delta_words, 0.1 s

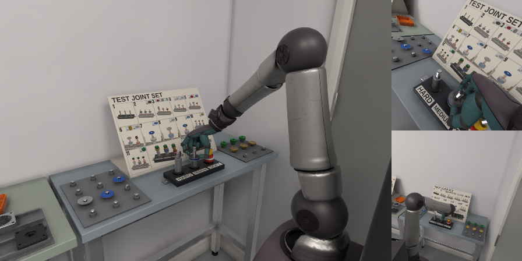R 4 385 834, -13 97 -22, -86 0 51, 23, tips 17 20 107, 17 72 108, 6 44 68, -10 41 61, -21 41 55. Base. Camera 428, 1 32 95, 100 -3 0

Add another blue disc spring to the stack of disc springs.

R right 0 open 9t499495501i499507500m500500504r500500502l500499502
